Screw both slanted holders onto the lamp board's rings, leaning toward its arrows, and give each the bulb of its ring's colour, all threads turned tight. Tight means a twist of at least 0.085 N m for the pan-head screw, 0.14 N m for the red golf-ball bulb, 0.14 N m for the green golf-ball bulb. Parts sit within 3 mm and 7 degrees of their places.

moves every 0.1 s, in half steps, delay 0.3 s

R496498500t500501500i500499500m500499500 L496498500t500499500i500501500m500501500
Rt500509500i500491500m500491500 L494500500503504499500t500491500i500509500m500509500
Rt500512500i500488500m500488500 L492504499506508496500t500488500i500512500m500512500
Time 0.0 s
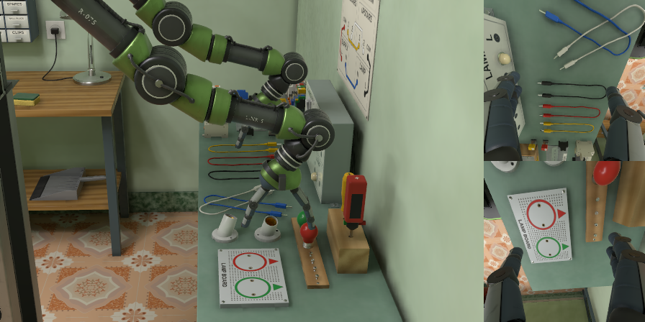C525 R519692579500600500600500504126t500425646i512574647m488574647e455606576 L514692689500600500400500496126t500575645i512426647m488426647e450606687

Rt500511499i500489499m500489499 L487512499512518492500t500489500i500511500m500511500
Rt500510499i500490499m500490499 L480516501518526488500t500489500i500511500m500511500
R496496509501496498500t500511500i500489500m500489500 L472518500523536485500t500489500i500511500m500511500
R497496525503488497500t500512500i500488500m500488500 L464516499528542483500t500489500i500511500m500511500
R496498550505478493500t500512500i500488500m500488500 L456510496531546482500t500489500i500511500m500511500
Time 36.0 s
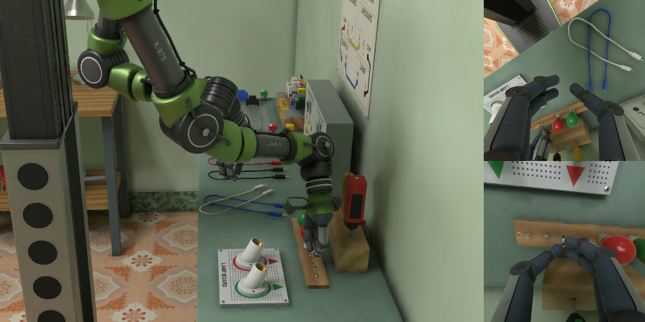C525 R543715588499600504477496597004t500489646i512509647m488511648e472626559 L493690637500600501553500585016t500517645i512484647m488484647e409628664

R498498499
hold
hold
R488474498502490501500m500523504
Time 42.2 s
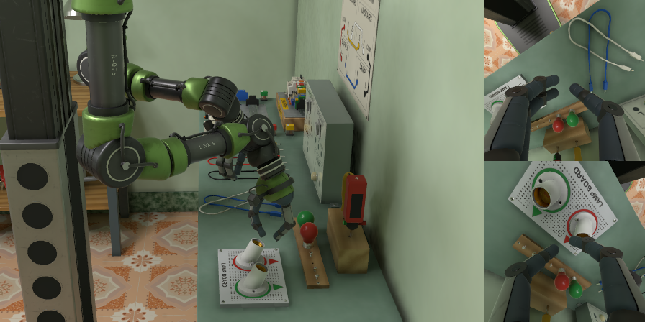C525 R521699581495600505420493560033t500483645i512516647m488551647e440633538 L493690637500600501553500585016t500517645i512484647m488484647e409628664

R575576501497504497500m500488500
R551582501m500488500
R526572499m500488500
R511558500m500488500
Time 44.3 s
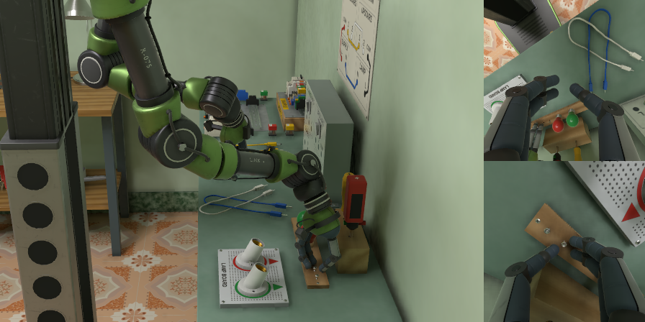C525 R543722581497600503422496562015t500484645i512516647m488516647e462630551 L493690637500600501553500585016t500517645i512484647m488484647e409628664

R496500499t500503501i500495500m500495500
R496498499
Rt500499501i500495500m500494500
Rt500498500i500495500m500494500
Ri500495500m500494500
Ri500495500m500494500
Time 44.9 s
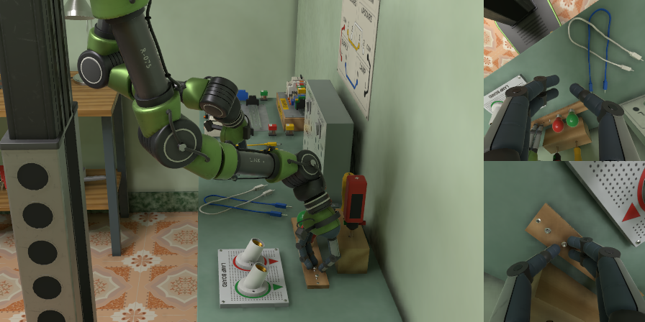C525 R543721581497600503422496562009t500485646i512512647m488511647e462630551 L493690637500600501553500585016t500517645i512484647m488484647e409628664

Rt500501500i500497500m500498500
Rt500502499i500500499m500499499
Ri500500499
Rt500502500
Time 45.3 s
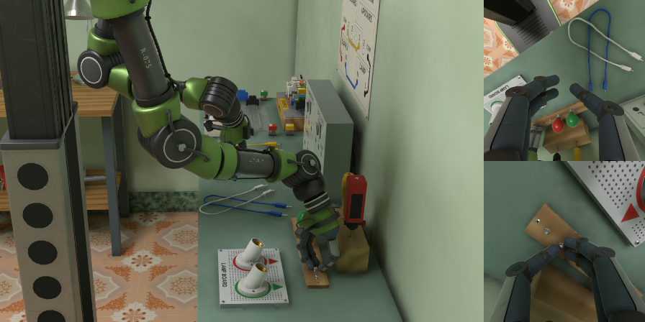C525 R542722581497600503422496562005t500484645i512507647m488505647e462630551 L493690637500600501553500585016t500517645i512484647m488484647e409628664

hold
hold
hold
hold
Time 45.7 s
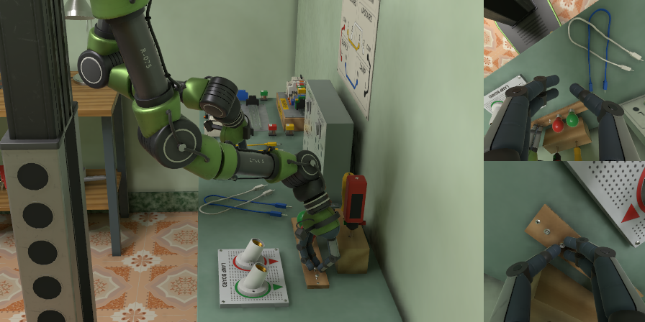C525 R543722581497600503422496562003t500486645i512508646m488505646e462630551 L493690637500600501553500585016t500517645i512484647m488484647e409628664

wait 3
R498498499
hold
R498494499
R498492499
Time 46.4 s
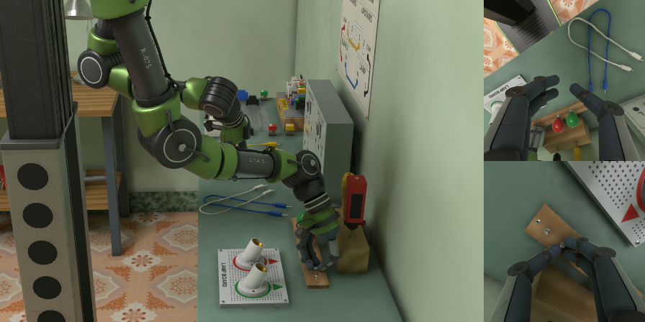C525 R543722581497600503422496562003t500486645i512508646m488505646e462630551 L493690637500600501553500585016t500517645i512484647m488484647e409628664

R498486499
R498482499
R498476499
R498474499
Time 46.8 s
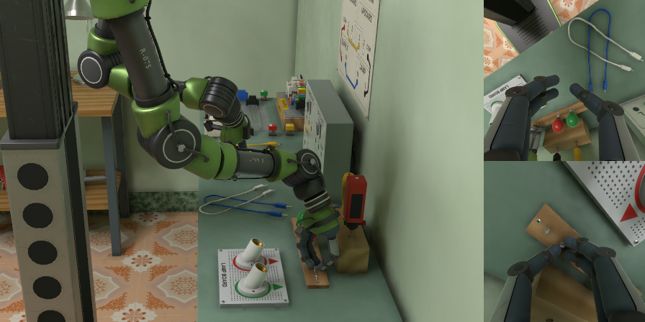C525 R542720581497600503422496562003t500486645i512508646m488505646e461630551 L493690637500600501553500585016t500517645i512484647m488484647e409628664

R498474499
R498480499
hold
hold
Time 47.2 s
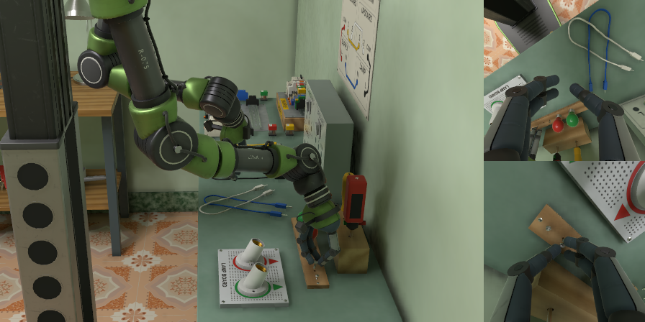C525 R542716581497600503422496562003t500486645i512508646m488505646e460630550 L493690637500600501553500585016t500517645i512484647m488484647e409628664

hold
Rm500501500
hold
Rm500502501
Rm500502501
Rm500502501
Rm500502501
Rm500502501
Rm500502501
Rm500502501
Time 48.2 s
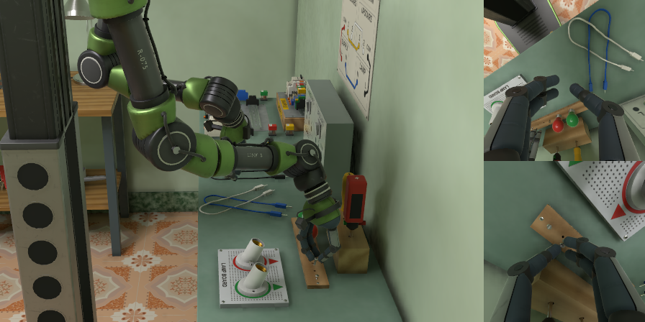C525 R542715581497600503422496562005t500486645i512508646m488510648e459631550 L493690637500600501553500585016t500517645i512484647m488484647e409628664

Rm500502501
Rm500502501
Rm500502501
Rm500502501
R496494499m500523504
R488474491m500523504
R479450483499500497500m500523503
R461424472496500494500m500524500
R446412462495498492500m500524499
R426424448495498492500m500524497
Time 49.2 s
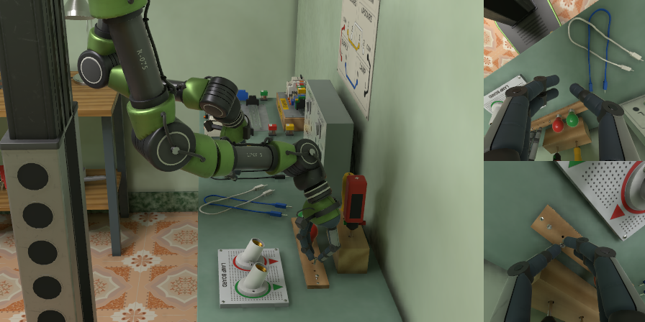C525 R542713581497600503422496562015t500486645i512508646m488530653e457631548 L493690637500600501553500585016t500517645i512484647m488484647e409628664

R409448437494498493500m500524495
R397476428496498494500m500519494
R394496425496498494500
R398522426496498494500
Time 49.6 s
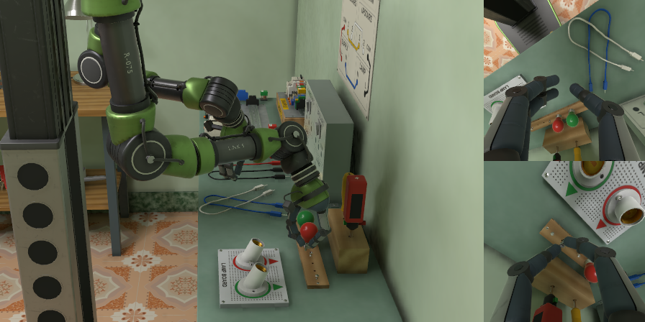C525 R532699574502600500421501562029t500486645i512508646m488558652e441633539 L493690637500600501553500585016t500517645i512484647m488484647e409628664

R404544433495500492500
R424564452494500493500
R447572471496500494500
R471566491497498497500
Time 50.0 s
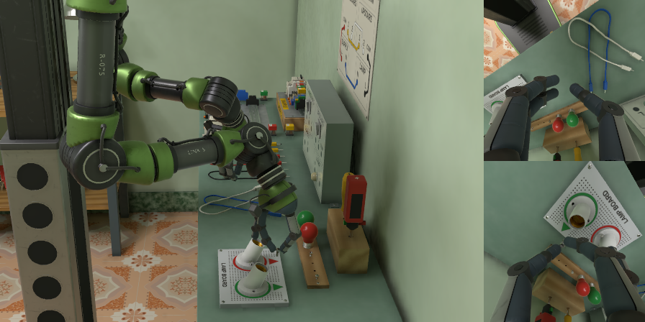C525 R514700561506600498421506561037t500486645i512508646m488573647e422630528 L493690637500600501553500585016t500517645i512484647m488484647e409628663

R487552501
R498532506
R500514504
hold
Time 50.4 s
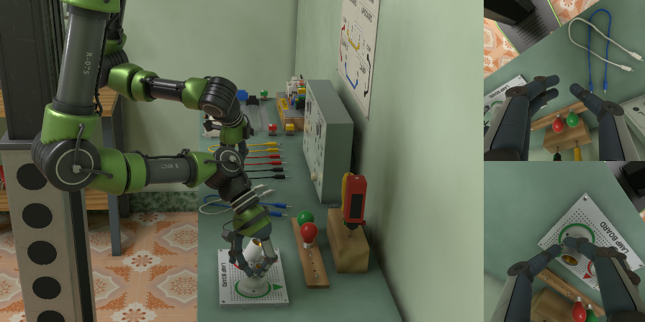C525 R505711556509599495421510560037t500486645i512508646m488573647e419629524 L493690637500600501553500585016t500517645i512484647m488484647e409628664

hold
hold
R498502499
R499504502
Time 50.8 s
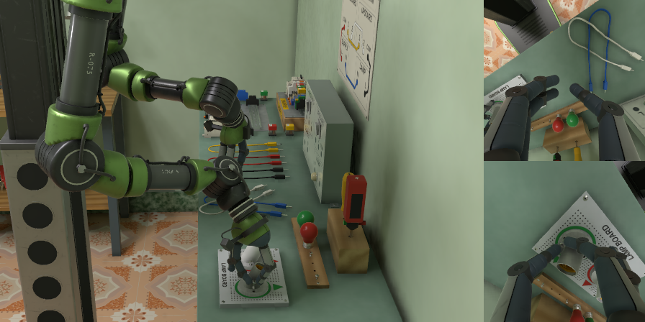C525 R506714556509599495421510560037t500486645i512508646m488573647e420629525 L493690637500600501553500585016t500517645i512484647m488484647e409628664

R499506502
R499504504
hold
hold
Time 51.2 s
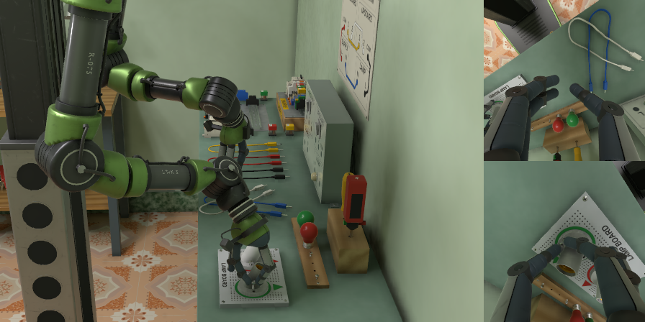C525 R506715556509599495421510560037t500486645i512508646m488574647e420629525 L493690637500600501553500585016t500517645i512484647m488484647e409628664

hold
R500500500
R501502498
R501502498501502498500
hold
R500500500
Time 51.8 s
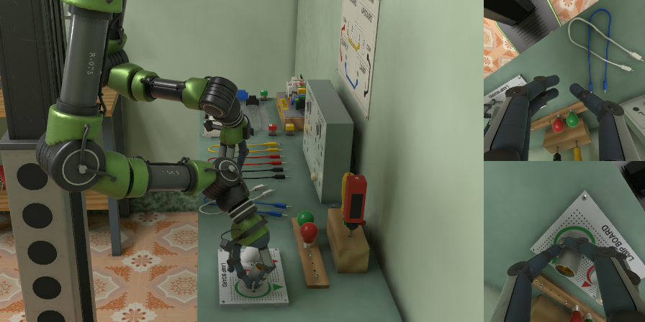C525 R505715557509599495421510560037t500486645i512508646m488574647e420630525 L493690637500600501553500585016t500517645i512484647m488484647e409628664

hold
hold
R500500500499498502500
hold
R499502502
